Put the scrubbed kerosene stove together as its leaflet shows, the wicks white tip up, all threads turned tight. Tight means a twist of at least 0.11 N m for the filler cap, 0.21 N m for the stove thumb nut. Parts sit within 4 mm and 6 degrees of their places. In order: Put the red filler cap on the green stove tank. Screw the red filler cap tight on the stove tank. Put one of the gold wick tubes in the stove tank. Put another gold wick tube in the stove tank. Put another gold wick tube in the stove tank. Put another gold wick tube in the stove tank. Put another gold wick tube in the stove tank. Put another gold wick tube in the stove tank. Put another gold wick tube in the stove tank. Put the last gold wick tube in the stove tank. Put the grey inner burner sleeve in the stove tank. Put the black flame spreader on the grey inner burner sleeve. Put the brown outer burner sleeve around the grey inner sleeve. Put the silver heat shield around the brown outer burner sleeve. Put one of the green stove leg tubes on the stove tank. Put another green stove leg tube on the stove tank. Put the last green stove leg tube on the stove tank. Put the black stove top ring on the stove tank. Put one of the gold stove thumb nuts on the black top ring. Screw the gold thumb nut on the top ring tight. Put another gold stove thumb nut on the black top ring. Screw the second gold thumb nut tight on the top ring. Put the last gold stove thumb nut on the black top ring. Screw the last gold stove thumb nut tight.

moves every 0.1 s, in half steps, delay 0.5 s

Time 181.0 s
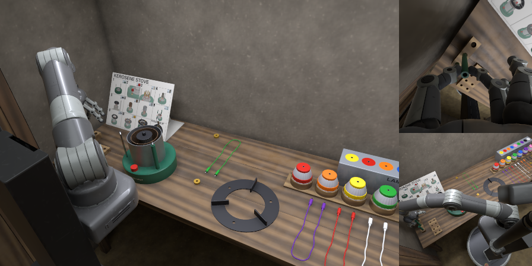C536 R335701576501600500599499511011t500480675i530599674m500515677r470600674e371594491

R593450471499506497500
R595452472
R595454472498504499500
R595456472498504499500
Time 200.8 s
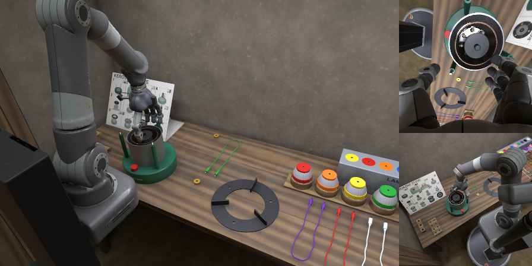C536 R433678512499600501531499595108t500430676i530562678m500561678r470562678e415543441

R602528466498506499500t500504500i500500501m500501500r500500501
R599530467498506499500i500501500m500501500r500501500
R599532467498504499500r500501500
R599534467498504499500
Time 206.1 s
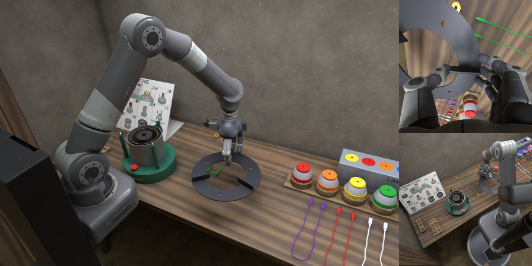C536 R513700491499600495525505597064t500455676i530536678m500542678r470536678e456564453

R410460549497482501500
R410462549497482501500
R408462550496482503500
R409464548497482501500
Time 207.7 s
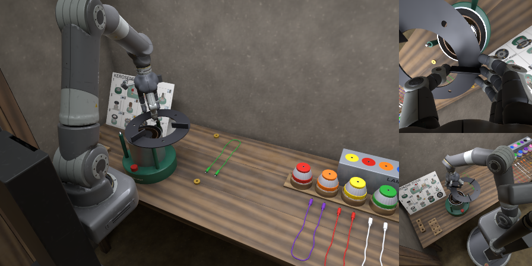C536 R433669534502600496468504595064t500455676i530536678m500542678r470536678e420549452

R487534507
R497522501
R501510498
hold
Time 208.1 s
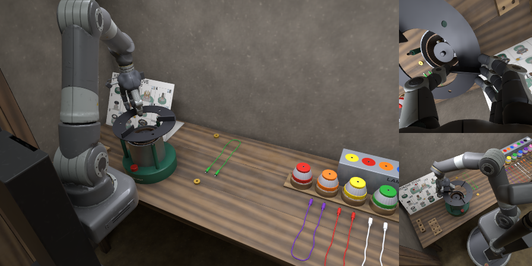C536 R414672544502600496453505588064t500455676i530536678m500542678r470536678e416552460

R501498498496498498500
hold
R500498500496500498500
hold
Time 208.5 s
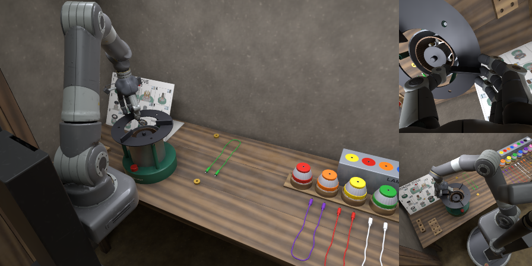C536 R411678545502600497452504588064t500455676i530536678m500542678r470536678e415555464

hold
R501502498496498498500
R500508496
R500514496496498498500
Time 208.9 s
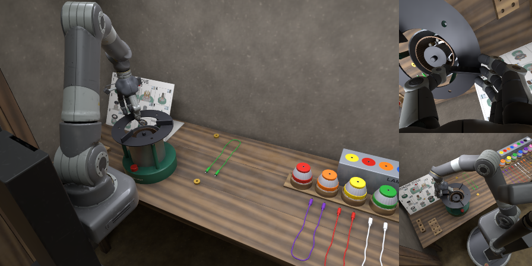C536 R411678545502600496451504587064t500455676i530536678m500542678r470536678e415555465

R501520498
R501522498
R500522500
R500518500
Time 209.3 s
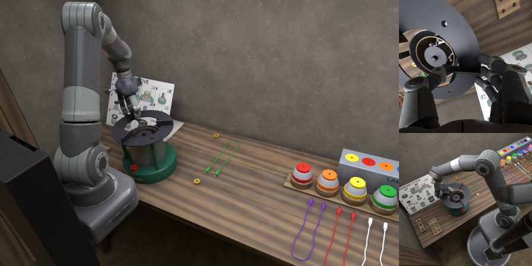C536 R411679545503600496451505587064t500455676i530536678m500542678r470536678e415556465

R500514500t500526494m500482496
R500508500
hold
R501500498
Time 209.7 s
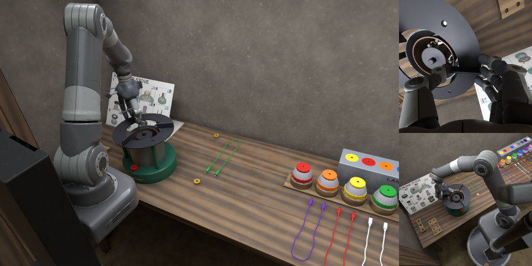C536 R411683545503600495450506587064t500455675i530536678m500543678r470536678e415557467

hold
R500498500
R500488500
R500476500
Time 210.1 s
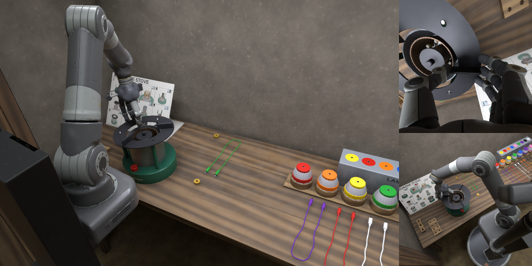C536 R411686545504600494450507586064t500456675i530536678m500543678r470536678e415559469

R501470498
R501470498
R500476500
R500484500
hold
R500496500
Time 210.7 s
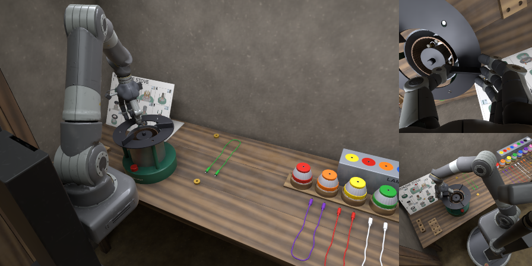C536 R411684545504600494450507586064t500456675i530536678m500543678r470536678e415558468

hold
hold
R499504497501502498500
R500510496504502500500
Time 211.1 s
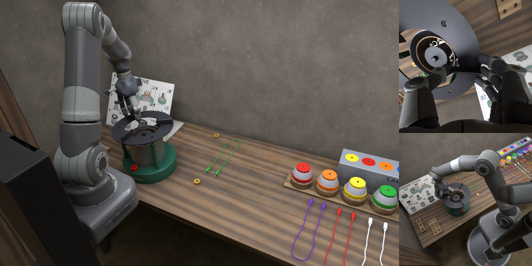C536 R411679545503600495450506587064t500456675i530536678m500543678r470536678e415556465

R500520496
R501526498500500500500
R500528500
R500522500
R499510497
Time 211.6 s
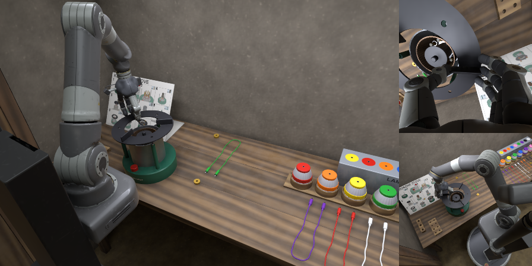C536 R411679545503600496451505587064t500456675i530536678m500543678r470536678e415555465

hold
R500498500
hold
R501502498500500500500t500519497i500489498m500486498r500489498
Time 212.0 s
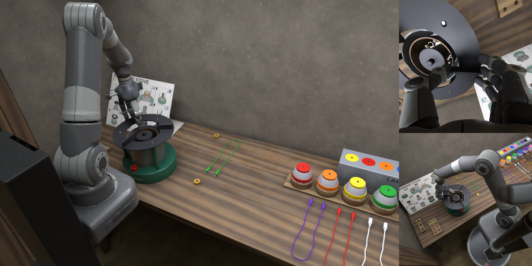C536 R411685545502600499451502587064t500456675i530536678m500543678r470536678e416556466

Rt500507499i500496499m500495499r500496499
Rt500499500i500501500m500501500r500501500
R499502502t500498500i500503500m500502500r500503500
Rt500497500i500504500m500503500r500504500
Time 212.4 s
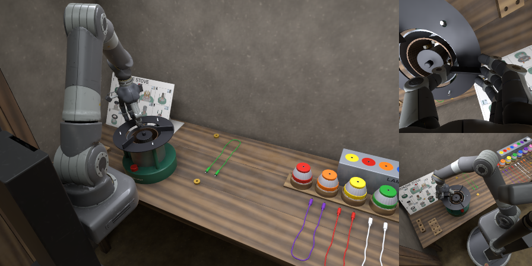C536 R411686544502600499451502587064t500456675i530536678m500543678r470536678e416557467

Rt500496500i500505500m500504500r500505500
Rt500488500i500516500m500511500r500516500
Rt500491500m500508500r500514500
Rt500495500m500504500
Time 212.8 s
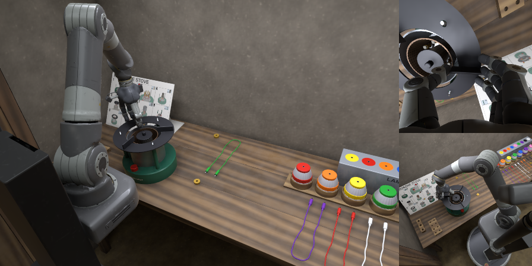C536 R411686544502600499451502587067t500454675i530536678m500545678r470536678e416557467

Ri500504500
hold
R501498498
R501486498
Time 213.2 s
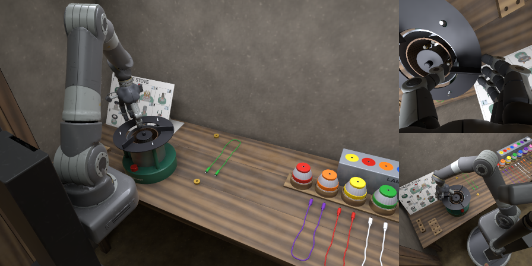C536 R411687544502600499451502587081t500447676i530547678m500552679r470547678e416557467

R500472500
R500470500
R500476500
R500482500
R500488500
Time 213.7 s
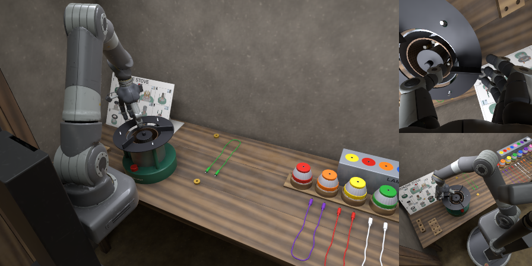C536 R411686544502600499451502587086t500445675i530553678m500554678r470553678e416557467

hold
hold
hold
R526492506500498500500t500509500i500491500m500492499r500492500
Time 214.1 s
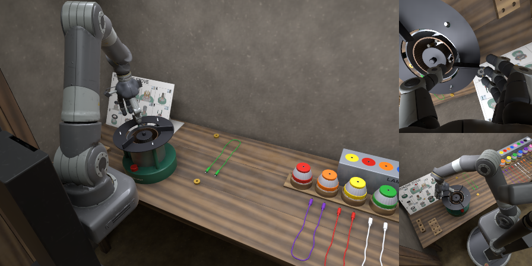C536 R411680544502600499451502587086t500445675i530553678m500554678r470553678e415555464

R554484514500494500500t500513500i500488500m500488499r500488500
R581492521500490500500t500512500i500488500m500488500r500488500
R599506526500486500500t500506500i500495500m500494500r500495500
R605516531503484499500t500506500i500497500m500497500r500497500
R605522528503486499500t500503500i500497500m500497500r500497500
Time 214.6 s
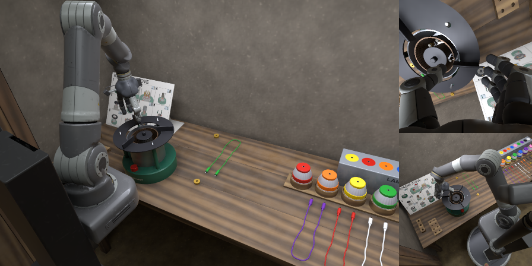C536 R411679544502600499451502587086t500445675i530553678m500554678r470553678e415555464

R601524526501486498500t500504500i500495500m500495500r500495500
R601528526501488498500t500503500i500498500m500498500r500498500
R601534526503488499500t500513498i500494499m500494499r500494499
R601538526503488499500t500503500i500498500m500499500r500498500
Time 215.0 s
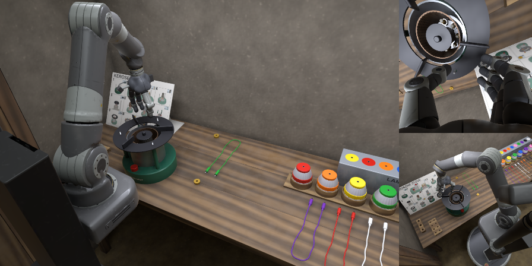C536 R427678549502600499445502583062t500456676i530542678m500542678r470541678e422557465

R598540527503488499500t500508498i500494499m500495499r500494499
R596544526503488499500t500495501i500501501m500501501r500501501
R595548525503488499500r500502500
R593552525503488499500
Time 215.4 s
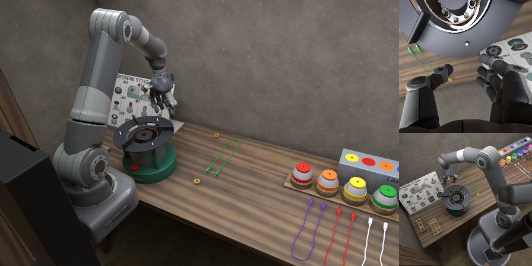C536 R450683555502600500436502577055t500460676i530538678m500538678r470538678e432564471

R588558525503486499500i500501500
R583564522501486498500t500499500
R575572520501486498500
R565578517503486499500
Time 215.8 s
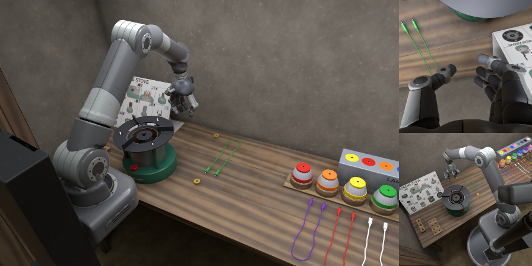C536 R471692561502600501429501571045t500467675i530534678m500535677r470534678e444576477

R548578515503490499500
R531572509504492497500
R515558505
R504542502
